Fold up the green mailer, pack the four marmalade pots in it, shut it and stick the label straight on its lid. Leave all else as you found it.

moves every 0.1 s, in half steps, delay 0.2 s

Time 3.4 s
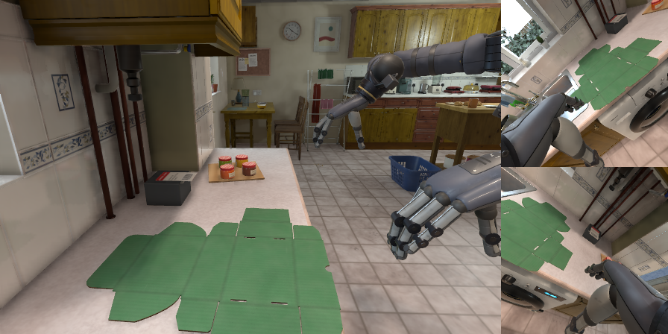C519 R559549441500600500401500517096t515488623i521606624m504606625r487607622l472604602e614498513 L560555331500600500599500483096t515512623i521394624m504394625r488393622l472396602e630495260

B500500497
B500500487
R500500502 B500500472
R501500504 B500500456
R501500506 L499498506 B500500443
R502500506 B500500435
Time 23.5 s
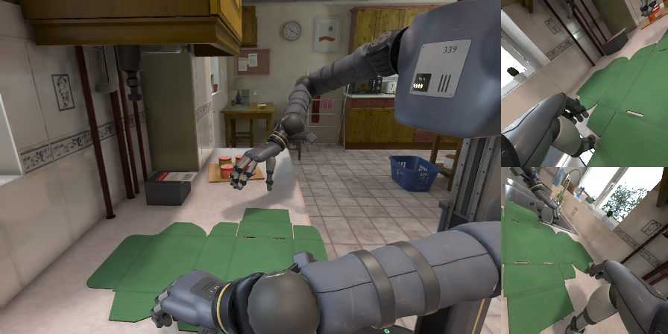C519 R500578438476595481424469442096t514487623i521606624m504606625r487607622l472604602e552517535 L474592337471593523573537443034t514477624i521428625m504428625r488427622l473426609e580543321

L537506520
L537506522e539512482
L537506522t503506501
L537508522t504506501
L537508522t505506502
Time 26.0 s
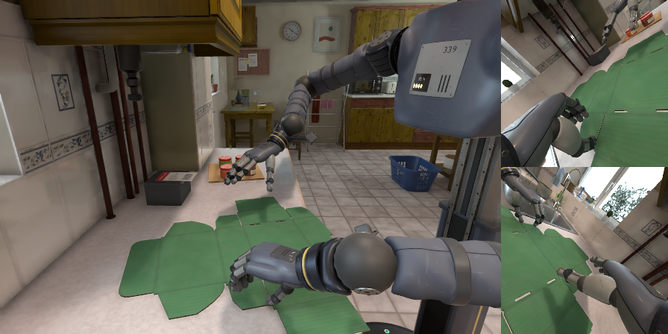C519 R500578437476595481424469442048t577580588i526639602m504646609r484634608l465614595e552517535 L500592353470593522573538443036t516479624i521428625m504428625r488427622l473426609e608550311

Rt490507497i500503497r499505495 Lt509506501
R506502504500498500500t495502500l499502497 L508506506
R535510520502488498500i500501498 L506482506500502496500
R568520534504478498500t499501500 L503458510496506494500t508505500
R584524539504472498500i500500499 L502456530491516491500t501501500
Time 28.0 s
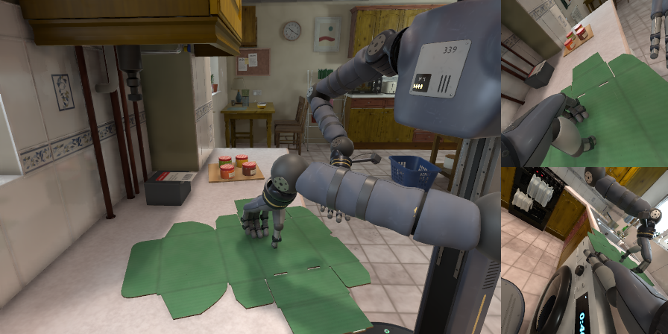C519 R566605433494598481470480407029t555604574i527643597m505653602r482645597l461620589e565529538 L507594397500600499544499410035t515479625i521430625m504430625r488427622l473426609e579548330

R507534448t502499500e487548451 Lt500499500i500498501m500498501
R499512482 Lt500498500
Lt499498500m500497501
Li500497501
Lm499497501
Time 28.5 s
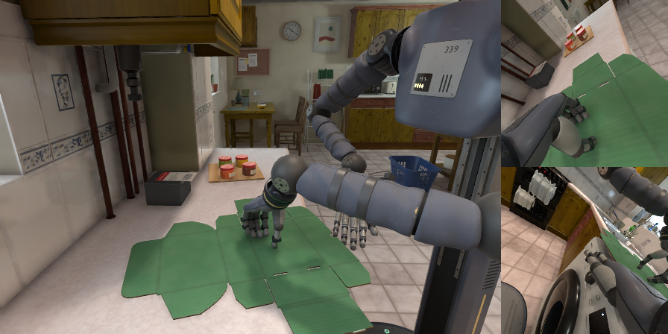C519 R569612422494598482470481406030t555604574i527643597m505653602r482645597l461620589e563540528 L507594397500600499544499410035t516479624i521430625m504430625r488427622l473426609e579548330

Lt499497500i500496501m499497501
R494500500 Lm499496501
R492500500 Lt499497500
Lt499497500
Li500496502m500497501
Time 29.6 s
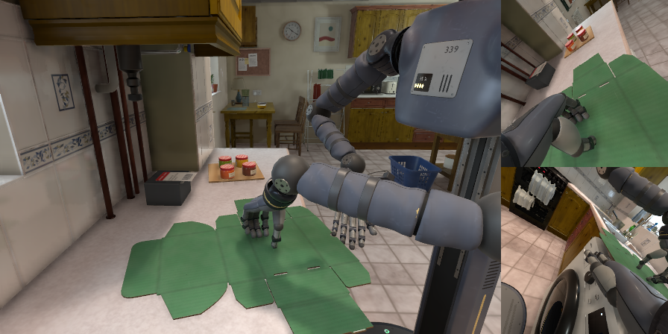C519 R567612421494598482470481407030t555604574i527643597m505653602r482645597l461621588e561540526 L507594397500600500544500410035t515478625i521430626m504427626r488427622l473426609e580548329

R480486493 L502528496m500500501
R488466499l498503495 Li499493501m501500501
R482452503498496500500l497504494 Lt499497500m501501501
R470448504494488502500l496504494
R456450501492486502500l496504493
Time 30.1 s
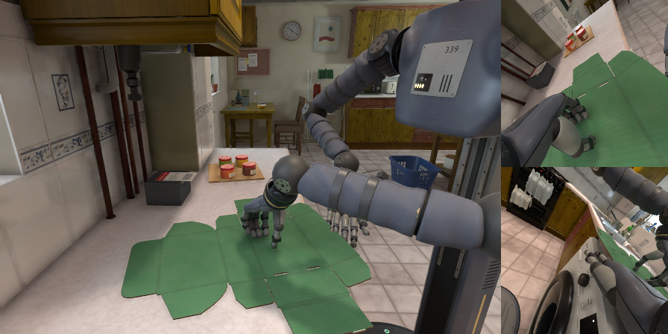C519 R562608419494598481471480406030t555604574i527643597m505653602r482645597l462620590e557537526 L507594397499600500544500410035t515478624i521429625m504426625r488427622l473426609e580548329

R444456495494492502500l497504493 Lm500502500
R450468493l496504492e466464496 Lt498498500i500493501
R472482496498500500500e482478499
Rl495504491 Lm500503501
R492498500l496503494
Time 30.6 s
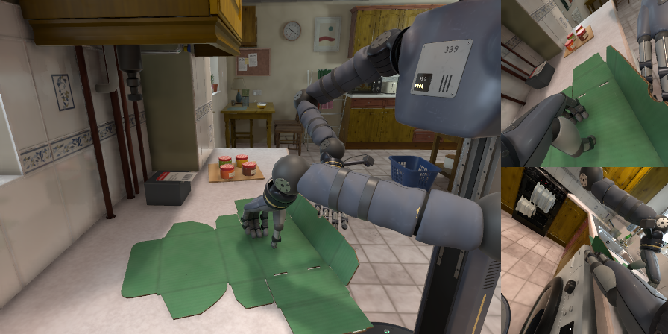C519 R552597418495597477478477405030t555604574i527643597m505653602r482645597l462620588e548527526 L507594397500600499544500410036t515478624i521428625m504426625r488427622l473426609e580548330

Rl496503495 Li501493502
R492500500l497503496
Lm501503500
Rl497503497 Lt499498500
R480498503500498500500
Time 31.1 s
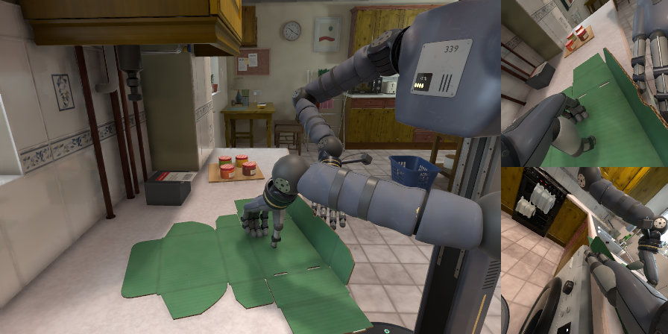C519 R552597418495597477478476405030t555604574i527643597m505653602r482645597l460622583e549527527 L507594397499600500544500410035t514478625i521428626m504428626r488427622l473426609e580548330

R460494506500496500500l497503497 Lm500500499
R442494502500496500500 Lt500499500m499498500
R434502494l496502498
R437514488 Li501494500
R443526489
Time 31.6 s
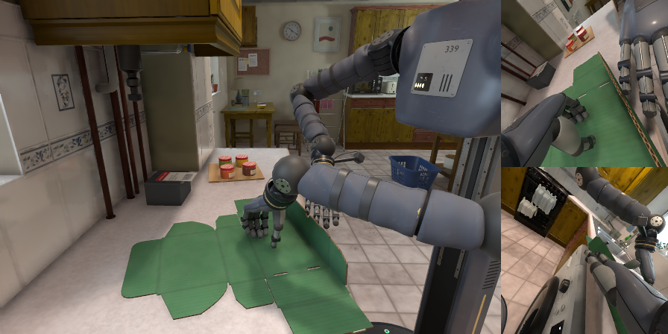C519 R544596418495597477482476405030t555604574i527643597m505653602r482645597l460624582e543522525 L507594397499600500544501410034t514477625i521428626m504429625r488427622l473426609e580548329

R456526491
R476518497 Lt500501500
Rr499500500l497500501 Li500496501
Rr498500500
R502498502r497500500l497500500
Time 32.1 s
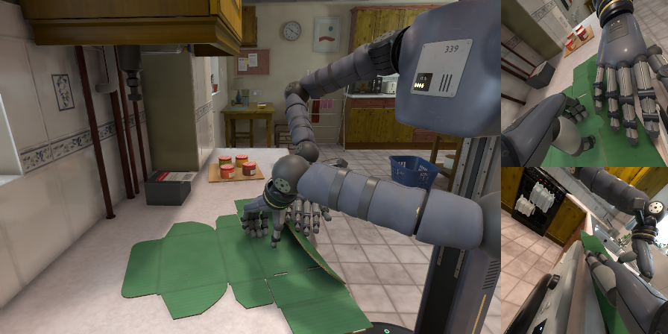C519 R535600416495597475482475405030t555604574i527643597m505653602r484645597l460625581e541522521 L507594397499600499544500410034t515477624i521427625m504428625r488427622l473426609e580548330

R526486508l497498502
R545482513r497500499
R555490515r500499500l499498503 Lt500501500
R557506515 Lm501499500
R553520515 Li500496501
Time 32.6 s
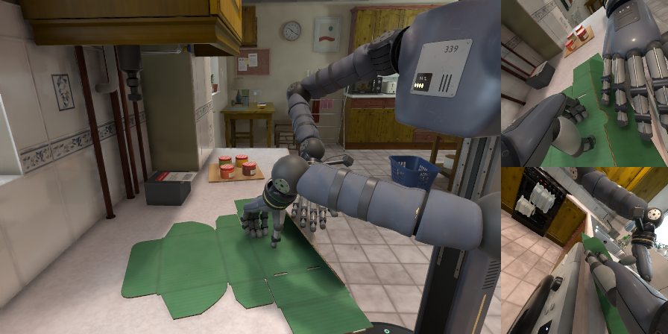C519 R543596418495597476482476405030t555604574i527643597m505653602r481645597l458624584e545523526 L507594397500600500544500410034t515478624i521428625m504429625r488427622l473426609e580548330

R539522510l501500500e525522510
R516512503l502501499e510510505 Lt501501500m500499500
R502504500e502502500
Rl501500500e500498500
Li500497501
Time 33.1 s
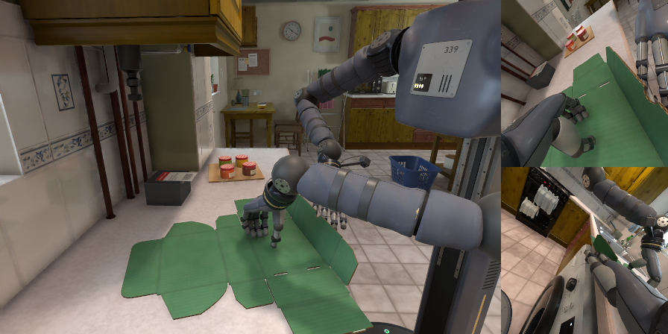C519 R553600420495597477481476405030t555604574i527643597m505653602r482645597l459623585e551528528 L507594397500600500544500410035t515478624i521428625m505428625r488427622l473426609e580548330

Lt501496500i500501500m499501500
Lt501491499i500504500m500502500
hold
hold
R498502498 Lt500496500m500501500
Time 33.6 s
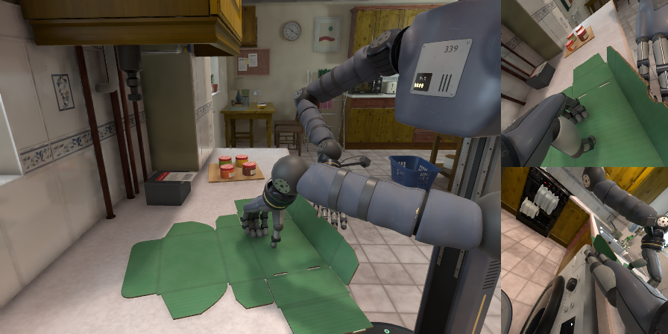C519 R553600421496597477481476405030t555604574i527643597m505653602r482645597l460623585e551527528 L507594397500600500544500410030t515474623i521429625m504429625r488427622l473426609e580548330

Lt500501500i500501500
Lt500503500m500499500
Lt500504501i500500501
R498498506 L505520490t500505501
R502482534500506500500 L505490490i500499501m500498501
R504464562500510500500 L504454492496494498500t500504501
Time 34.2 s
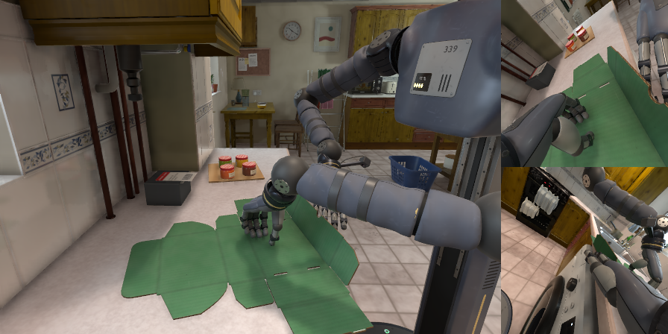C519 R553600421496597477481476405030t555604574i527643597m505653602r482645597l460623585e551527529 L507594398499600501544501410026t516471623i521430625m504430625r488427622l473426609e580548330

R506456574502512500500 L508424496498482500500t500504501i500499500
R506456570502512500500 L516420495500470500500
R500460560500512498500 L525428491500466502500
R495466546498512496500 L527440490500468500500
R497480524498508496500 L517466491500480500500
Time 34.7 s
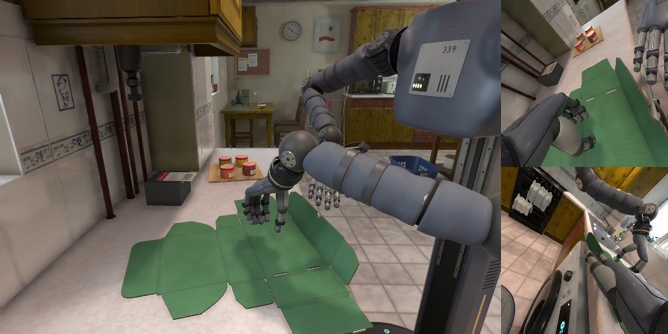C519 R554590437494597478472477407030t555604574i527643597m505653602r482645597l460623585e564513544 L510579396500600499558499418035t515478625i521428626m504428625r488427622l473426609e581546324

R498496508e519500509 L504490496
Re522516505
Re522516505 Le498496496
Re520514503 L502500500500500500500
Re520514503
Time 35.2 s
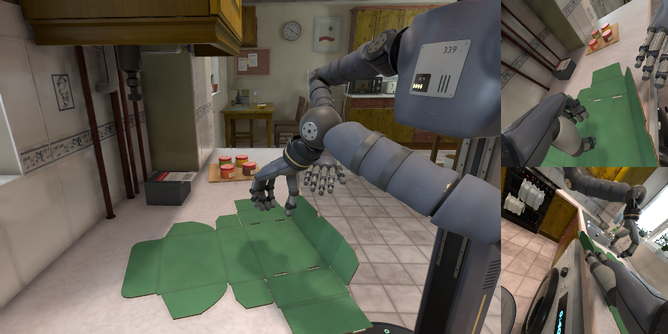C519 R553586442495597477467477409030t555604574i527643597m505653602r482645597l460623585e570511548 L512573394500600499567499426035t515478625i521428626m504428625r488427622l473426609e582546323

Re522516503
Re524516503
Re524516501
Re526518502
R500500500e526520500
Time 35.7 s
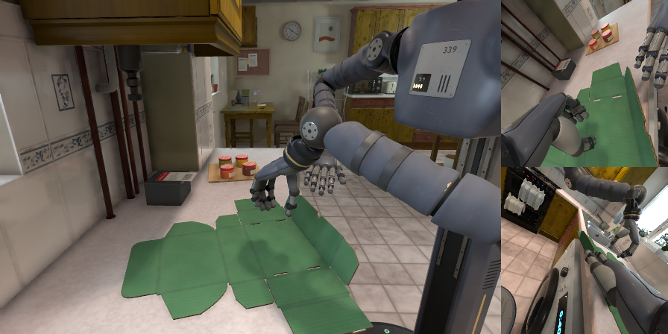C519 R553586442495597477467477409030t555604574i527643597m505653602r482645597l460623585e576515548 L513572394500600499567500426035t515478625i521428626m504428625r488427622l473426609e582546322

Re528520500 L500500500
Re530520500
Re532524498
Re536526496
Re540528494
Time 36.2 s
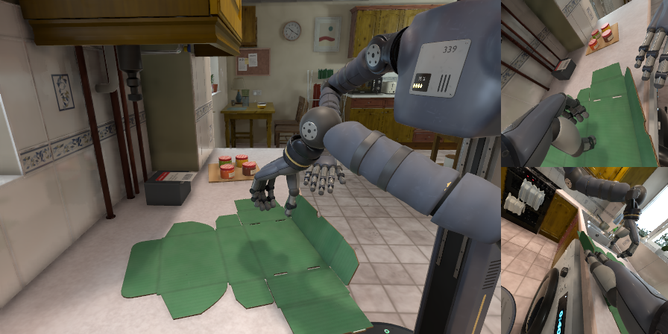C519 R553586442495597477467477409030t555604574i527643597m505653602r482645597l460623585e584521548 L513573394500600499567499426035t515478625i521428626m504428625r488427622l473426609e582546322

Re543530493
Re547534489
Re553538483
Re557540477
Re560544472
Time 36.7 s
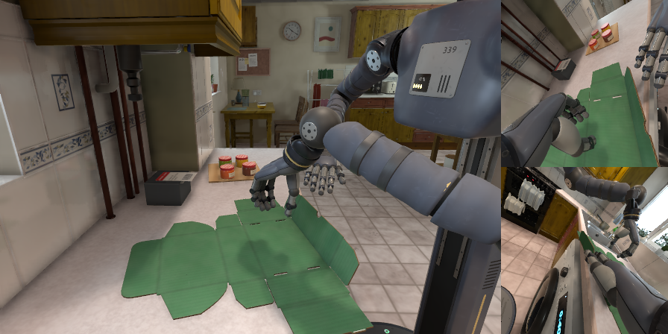C519 R553586442495597477467477409030t555604574i527643597m505653602r482645597l460623585e596529546 L513573394500600499567499426035t515478625i521428626m504428625r488427622l473426609e582546322

Re564548466
Re567550458
R498494508498504498500e556532465 L506496498502492500500t500497500i500502500m500501500r500504500l500503500
R491480523491514491500e536494496 L518488495502480502500t500491498i500505499m500502499
R484468533487520485500e517470519 L528488494502470506500t500497500i500502500m500501500l500503500
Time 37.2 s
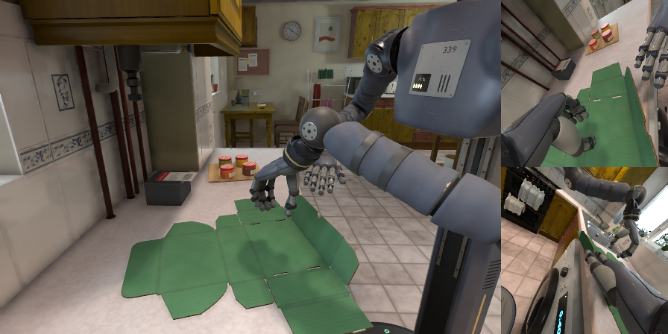C519 R553586442495597477467476409030t555604574i527643597m505653602r482645597l460623585e613541537 L513572394500600499568500426035t515478625i521428626m504428625r488428622l473426609e583546322

R480466537485522483500 L532492496501468510500t500492498i500505499m500503499
R476468537485524483500 L532498500501468514500t500501500i500501500m499500500
R472470536485524483500 L532502500501468516500t500502500i500500501m500501500
R470470534485522483500 L532502500501470516500i500498500
R466472532483522483500 L534502502501470516500i500499500
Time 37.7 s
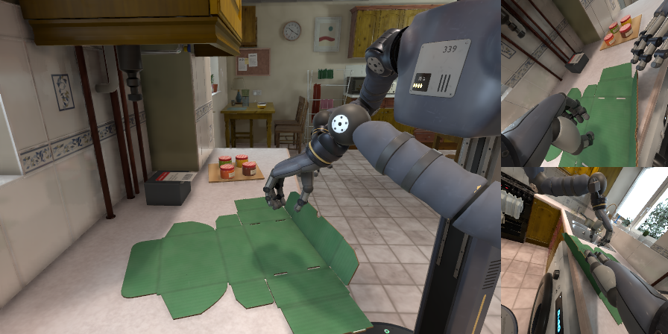C519 R548578451502593464446471421030t555604574i527643597m505653602r482645597l460623585e617532542 L520570393491600500585508448024t515471623i521433625m504431625r488431622l472429609e594552322

R462474532485522483500 L534502506503468516500
R460474530485522483500 L534504506503468516500
R456474527485522483500 L534504506501470516500
R453476523485524483500 L534504508501470516500
R449478521485524485500 L535506510501468518500
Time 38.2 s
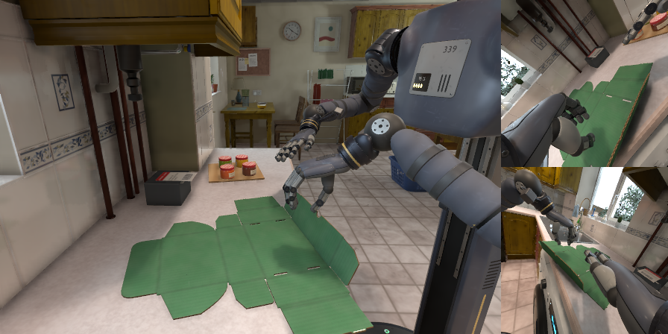C519 R539570459508586449426471439030t555604574i527643597m505653602r482645597l460623585e617531543 L529571394476597498594523475028t515474624i521432625m504431625r488431622l472429609e607561328

R447480517485522485500 L535508510501468516500e548526541
R455484513487518487500 L529504510501474514500e534518532
R476492507 L514502505e517510519
Le504504506
hold
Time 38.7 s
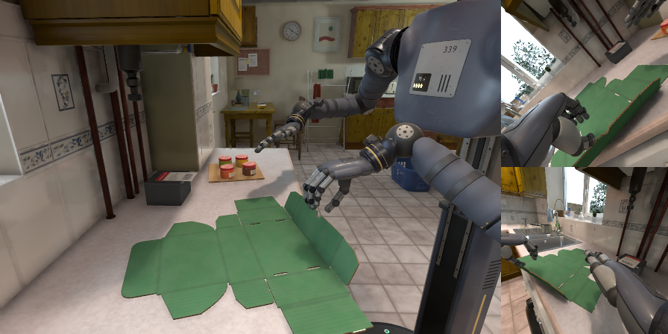C519 R526564463509577437413475458030t555604574i527643597m505653602r482645597l460623585e612533543 L537572397464593492593536501028t515474624i521432625m504431625r488431622l472429609e618567337

hold
hold
hold
R504500502
L500500500
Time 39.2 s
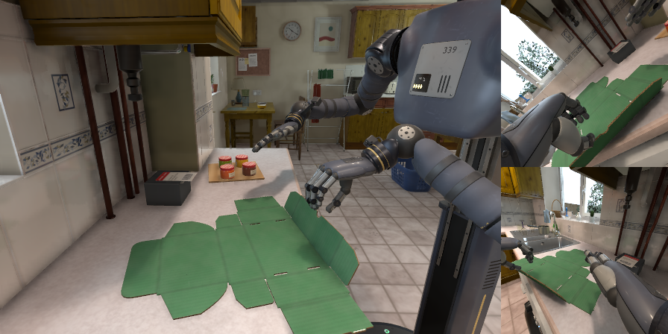C519 R526564463508577437413475458030t555604574i527643597m505653602r482645597l460623585e612533543 L537572397464593491593536501028t515474624i521432625m504431625r488431622l472429609e618567337

hold
R502500498
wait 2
Rt508496501i500499501
Rt527473512i498496504m500497502r501499502l501500500
Rt528440529i496491508m499490505r503495504l503500500
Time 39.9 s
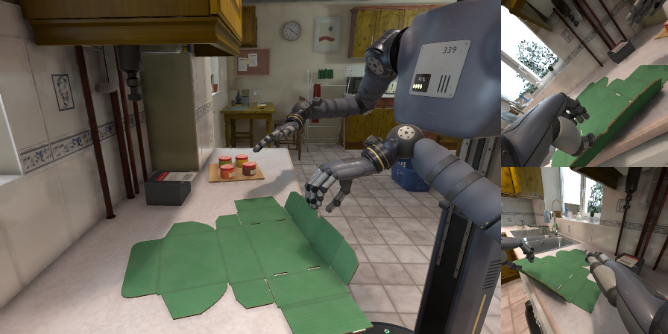C519 R526564463508577437413475458030t555604574i527643597m505653602r482645597l460623585e613533543 L537572397464593491593536501028t515474624i521432625m504431625r488431622l472429609e618567337

Rt501410539i495489509m499485505r504493505l506501499
Rt456398528i496491506m499486502r504488505l507502498
Rt436416507i498495503m500488501r503492503l506502498
Rt448450491m500493500r502495502l504501500
Rt473477489l502500500
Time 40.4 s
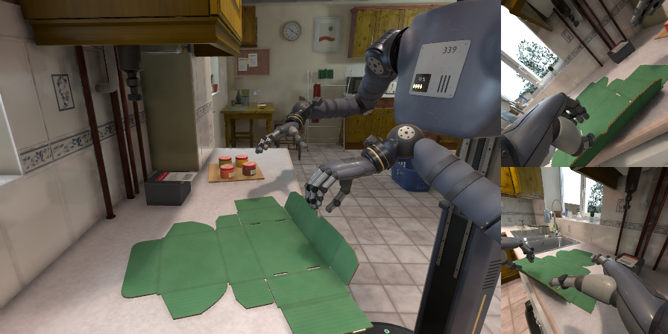C519 R526564463508577437413475458096t555498618i521631607m504636608r486634604l467625584e612533543 L537572397464593491593536501028t515474624i521432625m504431625r488431622l472429609e618567337

Rr500499500
R500500500500500498500t497500499i500498502m500498502r500497502l501498502
R488500501499502488500t499508507i500489509m500489509r500489509l502492508 L502516500500500502500
R472498504499504476500t499512509i500487510m500488510r500488510l502488511 L504538500498500506500
R461498508500506468500t499511508i500487510m500487510r500488509l501488510 L504552500
